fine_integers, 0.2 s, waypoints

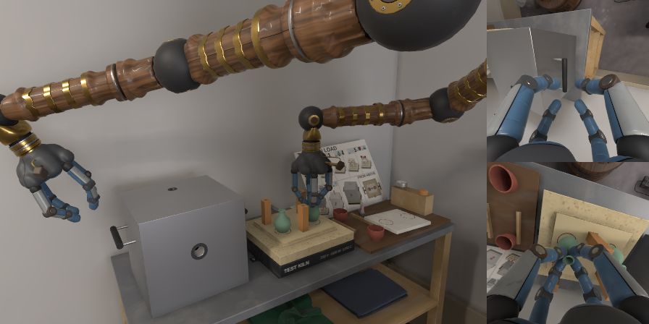R 654 -87 168, 0 0 -100, 53 85 0, 13, tips 0 -16 178, 17 0 179, 0 17 179, -16 0 179. L 718 604 299, 0 -46 -89, -71 63 -32, 47, tips 0 34 179, 34 0 178, 0 -34 178, -34 0 178. Base. Camera -170 613 600, 85 -46 -26, -49 -87 -5
65445,-8715,16820,-8594,-30175,10,1325,0,-1565,17844,1692,27,17857,8,1720,17874,-1564,24,17876,71788,60430,29875,11142,-26667,6440,4745,0,3354,17879,3353,1,17841,-1,-3352,17841,-3353,1,17842,0,0,0

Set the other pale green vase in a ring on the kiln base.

65525,-8901,16256,-8592,-30177,3,0,0,-212,17085,-354,11,16612,87,-288,16672,530,12,16566,71797,60396,29889,11143,-26679,6417,4795,0,3351,17883,3368,1,17840,-1,-3367,17839,-3367,1,17840,-6,3,-2
